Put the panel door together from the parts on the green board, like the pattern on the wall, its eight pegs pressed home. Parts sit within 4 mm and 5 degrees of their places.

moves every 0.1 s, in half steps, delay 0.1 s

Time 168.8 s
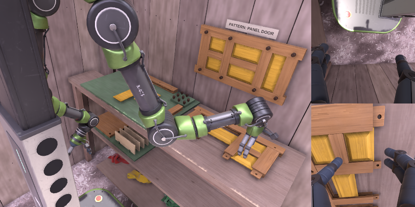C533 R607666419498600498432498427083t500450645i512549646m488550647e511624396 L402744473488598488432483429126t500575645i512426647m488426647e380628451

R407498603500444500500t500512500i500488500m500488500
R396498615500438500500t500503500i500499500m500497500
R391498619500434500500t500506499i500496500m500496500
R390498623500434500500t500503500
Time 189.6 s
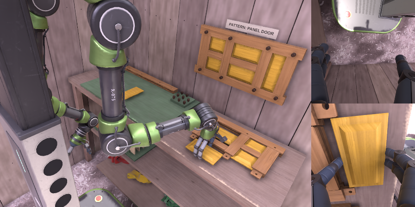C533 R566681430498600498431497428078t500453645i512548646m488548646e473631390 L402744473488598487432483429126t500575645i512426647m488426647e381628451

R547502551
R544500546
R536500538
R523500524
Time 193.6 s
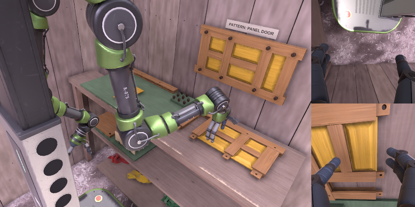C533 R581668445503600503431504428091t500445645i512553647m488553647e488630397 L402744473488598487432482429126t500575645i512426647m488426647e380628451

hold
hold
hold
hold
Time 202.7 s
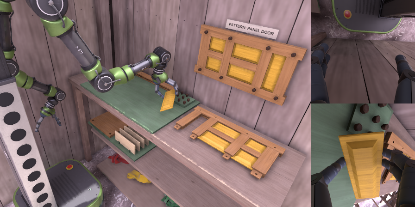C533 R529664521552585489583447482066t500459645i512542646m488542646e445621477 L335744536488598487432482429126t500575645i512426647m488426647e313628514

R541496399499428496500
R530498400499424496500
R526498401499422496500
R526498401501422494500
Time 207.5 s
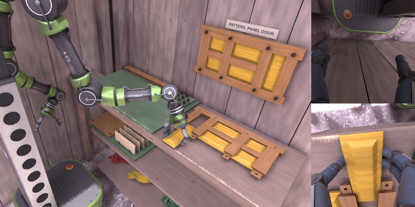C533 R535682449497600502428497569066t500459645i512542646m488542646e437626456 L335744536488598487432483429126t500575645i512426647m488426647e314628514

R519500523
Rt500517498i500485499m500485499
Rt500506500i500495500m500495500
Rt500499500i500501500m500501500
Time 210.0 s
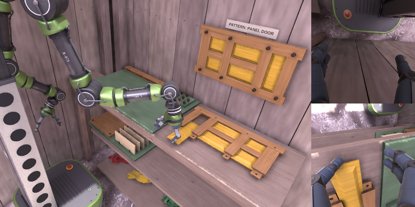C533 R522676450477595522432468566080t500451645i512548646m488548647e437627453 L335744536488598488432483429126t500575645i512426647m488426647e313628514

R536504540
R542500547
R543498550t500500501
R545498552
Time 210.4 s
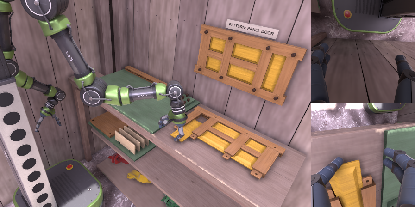C533 R526678455477595522432468566080t500451645i512548646m488548647e441625454 L335744536488598488432483429126t500575645i512426647m488426647e313628514

R545498550
R543498550t500501500
R539496544
R530498536
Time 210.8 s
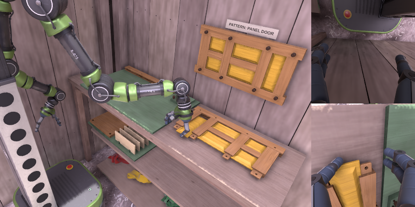C533 R535678464477595522432468566080t500451646i512548646m488548647e449622457 L335744536488598487432483429126t500575645i512426647m488426647e313628514

R524498528
R516498520
R509498513
R504496507
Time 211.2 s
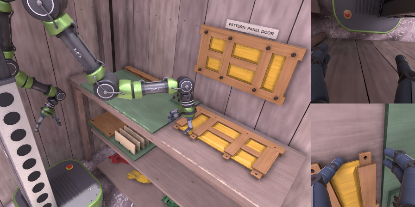C533 R539678468477595522432468566079t500452646i512548646m488548647e454620459 L335744536488598487432483429126t500575645i512426647m488426647e313628514

hold
R499490498t500499500
R498482493499500498500
R509468488492500490500
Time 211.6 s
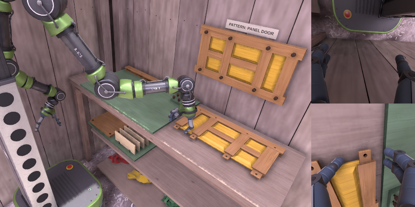C533 R540677469477595522432468566079t500452646i512548646m488548647e455619459 L335744536488598487432483429126t500575645i512426647m488426647e313628514

R526456488485500484500
R546450489477500476500
R558450489472500471500
R555458493474500473500
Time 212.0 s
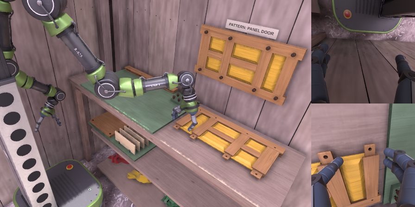C533 R545671467486598514430480568080t500451646i512548646m488548647e454619460 L335744536488598488432483429126t500575645i512426647m488426647e313628514

R545468494479500478500
R528478496487500486500
hold
hold
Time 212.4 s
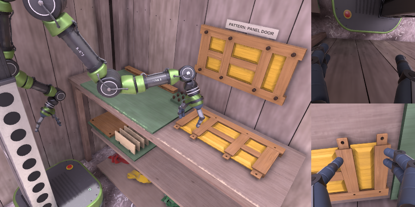C533 R552666466496600503428495569080t500451646i512548646m488548647e456618462 L335744536488598487432482429126t500575645i512426647m488426647e313628514

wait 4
R496498501
hold
hold
hold
R483500504t500504500i500495500m500496500
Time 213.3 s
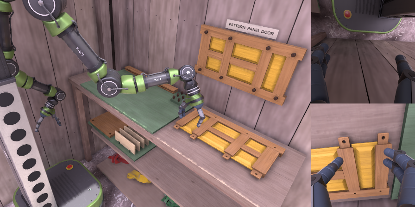C533 R552666465497600502428497569080t500451646i512548646m488548647e456618462 L335744536488598487432483429126t500575645i512426647m488426647e313628514

R465502508t500511500i500488500m500488500
R440504516499498498500t500511500i500488500m500488500
R423506520t500511500i500488500m500488500
R423506522t500508500i500493500m500493500
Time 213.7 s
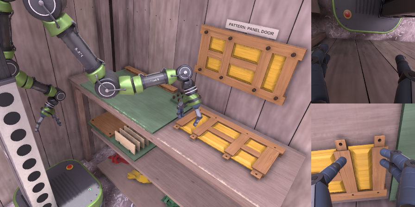C533 R548666467498600502428497569062t500460646i512539646m488539647e452620462 L335744536488598488432482429126t500575645i512426647m488426647e313628514

R434504517t500506499
R458502510t500503500i500497500m500497500
R478500505t500504499i500497499m500497499
Rt500512497i500491498m500490498
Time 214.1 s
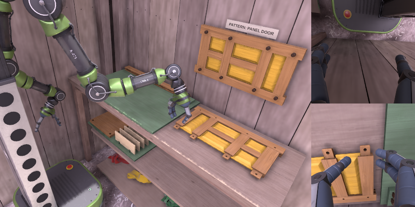C533 R538667470499600501428498569048t500467645i512532646m488532647e443624462 L335744536488598487432483429126t500575645i512426647m488426647e313628514

Rt500502500i500499500m500498500
Rt500509498i500493499m500493499
Rt500496501i500501501m500502501
R496508499t500496501
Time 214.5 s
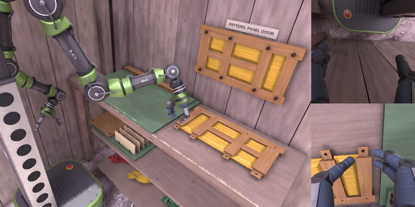C533 R537667470498600501428498569035t500475644i512527646m488526646e442625462 L335744536488598487432482429126t500575645i512426647m488426647e313628514

R498526500
R498546500
R500562498502502500500
R499566498
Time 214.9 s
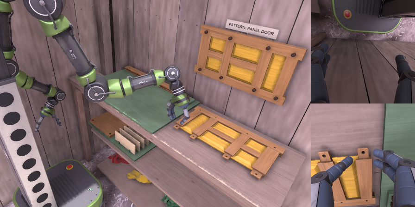C533 R537670470498600501428498569039t500471645i512527646m488528646e442625462 L335744536488598487432483429126t500575645i512426647m488426647e313628514

R499556498
R499540498
R503522495
R504508493
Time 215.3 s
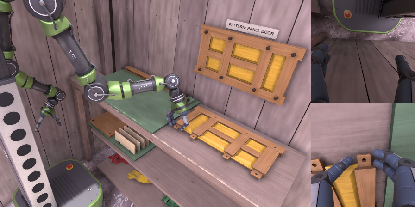C533 R537680470498600502428497569040t500471645i512527646m488528646e441625462 L335744536488598487432483429126t500575645i512426647m488426647e313628514

hold
R501496496
R498492500
R498474501
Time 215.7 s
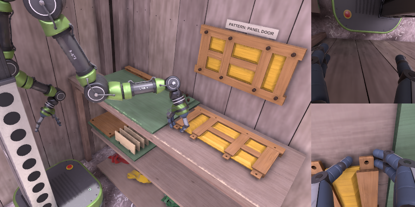C533 R538682469498600502428497569040t500471645i512527646m488528646e442625461 L335744536488598487432483429126t500575645i512426647m488426647e313628514

R495446503
R495428503
R496422501
R498436501
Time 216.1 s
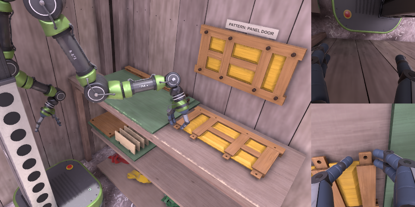C533 R538677469498600502428497570040t500471645i512527646m488528646e442625462 L335744536488598487432482429126t500575645i512426647m488426647e313628514

R498460500
hold
hold
R498496500
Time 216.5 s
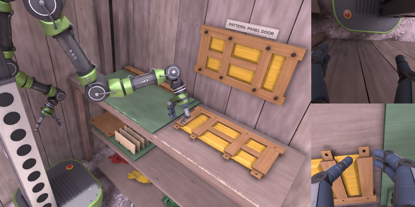C533 R538668469498600502428497569040t500471645i512527646m488528646e443624462 L335744536488598487432483429126t500575645i512426647m488426647e313628514

hold
R497498503500498500500t500495500i500505500m500504500
R492498517500492500500t500487500i500514500m500513500
R482498539500486498500t500480500i500521500m500521500
R467496574500472498500t500475500i500525500m500525500
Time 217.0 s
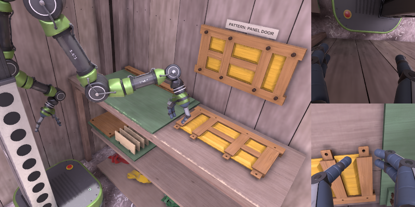C533 R537667470498600502427497569050t500466645i512532646m488532647e442624462 L335744536488598487432483429126t500575645i512426647m488426647e313628514

R453496608500460500500t500474500i500526500m500527500
R443496634500450500500t500476501i500527500m500523501
R437496649500444500500m500515500
R433496657500442500500t500491499m500509499
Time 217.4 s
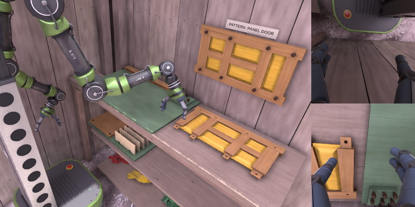C533 R532667485498600502416497554114t500434646i512565647m488565648e438626465 L335744536488598488432483429126t500575645i512426647m488426647e313628514

R433498659500442500500
R432498660502440500500
R434496659502440500500
R434496659502440500500
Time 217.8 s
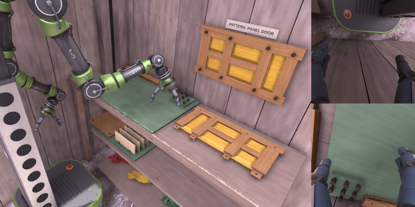C533 R523667507498600500404498528126t500426646i512575647m488573647e433626469 L335744536488598487432482429126t500575645i512426647m488426647e313628514

R433496659502442500500
R432496660502442500500
R432496660502440500500
R434496661502440500500
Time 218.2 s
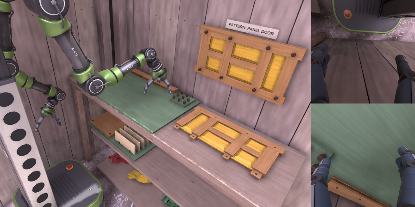C533 R511667536498600499400498492126t500425645i512574647m488573647e433625476 L335744536488598487432483429126t500575645i512426647m488426647e313628514

R433496659502440500500
R433496659502440500500
R433496657502442500500
R436496653502444500500
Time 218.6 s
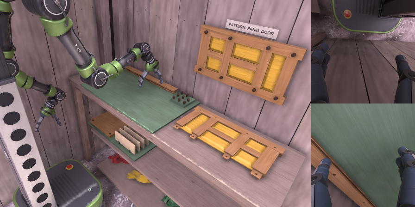C533 R501666562498600499409497459126t500425645i512574647m488573647e434621487 L335744536488598487432483429126t500575645i512426647m488426647e313628514

R440496644502446500500
R451496618502456500500
R463496586502468500500
R478496548502480500500
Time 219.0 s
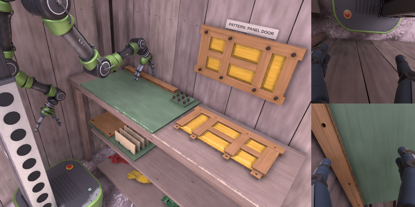C533 R492666585498600498425497434126t500425645i512574647m488573647e436614500 L335744536488598487432482429126t500575645i512426647m488426647e313628514

R488496522
hold
hold
hold
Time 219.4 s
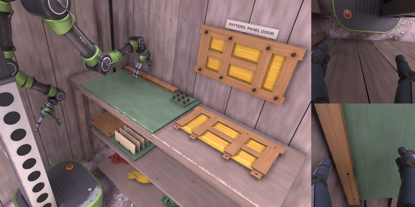C533 R489666592498600498431497428126t500425645i512574647m488573647e436612504 L335744536488598487432483429126t500575645i512426647m488426647e313628514

hold
hold
R501500496
R503500497
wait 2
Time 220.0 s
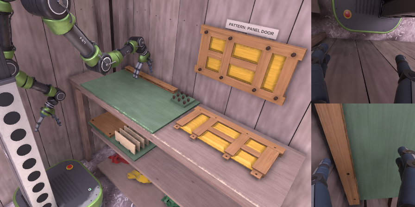C533 R489666592498600498431497428126t500425645i512574647m488573647e437612504 L335744536488598487432483429126t500575645i512426647m488426647e313628514

hold
R504512501500502498500
R507524506
R508534508
R508536510500502500500
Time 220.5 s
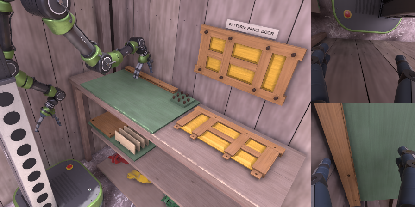C533 R490667592498600498431498428126t500425645i512574647m488573647e437612504 L335744536488598487432483429126t500575645i512426647m488426647e313628514

R507534506
R504532501
R502526499
R500522498t500504500i500495500m500496500
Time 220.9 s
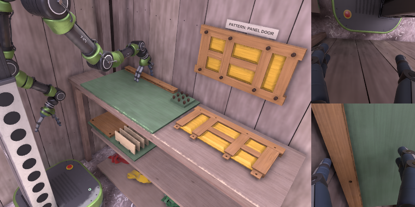C533 R491673593498600498430497429126t500426646i512574647m488573647e438610506 L335744536488598487432483429126t500575645i512426647m488426647e313628514

R499516498t500499500i500488500m500488500
R497514495t500499500
R495506495i500490499m500490499
R494502492i500490500m500490500
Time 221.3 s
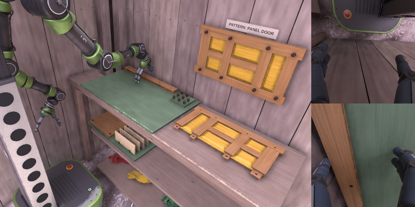C533 R491676593499600498430498429123t500426645i512565647m488565647e438610506 L335744536488598487432483429126t500575645i512426647m488426647e313628514

R492502492i500489500m500489500
R490504489i500489500m500488500
R490504489i500489500m500489500
R492504490i500489500m500488500
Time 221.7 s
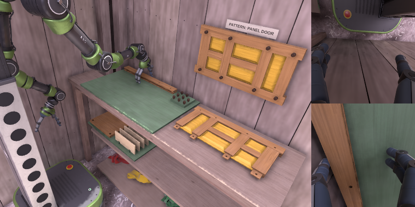C533 R490677593499600498430498429110t500424645i512551647m488550647e437611505 L335744536488598487432483429126t500575645i512426647m488426647e313628514

R494502492i500488500m500489500
R496502493t500506503i500499500m500499500
R497502495t500518505i500494499m500494499
Rt500533507i500485498m500485498
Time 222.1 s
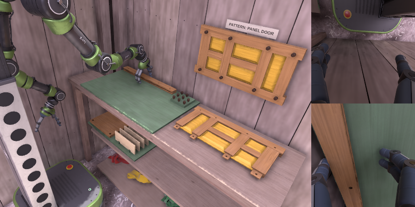C533 R489677592499600498430498429098t500425645i512540647m488539647e437612504 L335744536488598487432483429126t500575645i512426647m488426647e313628514

Rt500542505i500477496m500477496
R499502498t500533501m500482496
Rt500529492i500482494m500481494
R497504495t500522490i500486495m500486495
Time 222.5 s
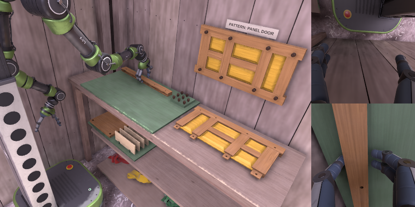C533 R489677592499600499430498429043t500461652i512521644m488520643e437612504 L335744536488598487432483429126t500575645i512426647m488426647e313628514

Rt500539481i500466492m500467492
R499500498t500533488i500467494m500467494
Rt500537486i500463489m500464489
Rt500537486i500463484m500463484
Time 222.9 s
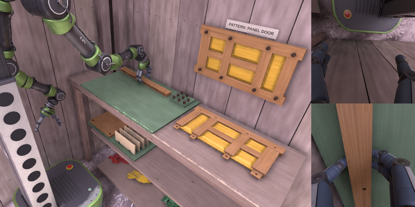C533 R489678591498600498430497429035t500465646i512517647m488516647e437612504 L335744536488598487432483429126t500575645i512426647m488426647e313628514

R500494500t500534489i500468486m500468486
R502482500t500529492i500473488m500473488
R499460498t500526494i500476490m500476490
R494434492t500525495i500478491m500478491
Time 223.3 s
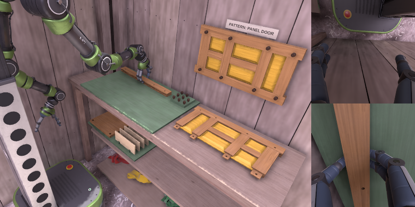C533 R489678591498600498430497429035t500462646i512514648m488513648e437612504 L335744536488598487432483429126t500575645i512426647m488426647e313628514

R487420486t500525495i500479491m500479491
R483424484t500526494m500478490
R487442485t500528494i500478490
R492466490i500477490m500477489
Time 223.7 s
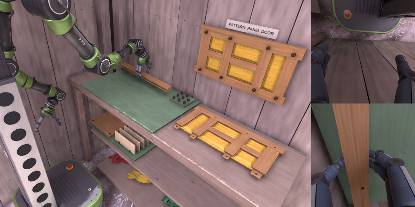C533 R488669590498600498430498429035t500460646i512513648m488512648e435614502 L335744536488598487432482429126t500575645i512426647m488426647e313628514

Ri500477489m500476489
hold
Ri500476489m500476488
hold
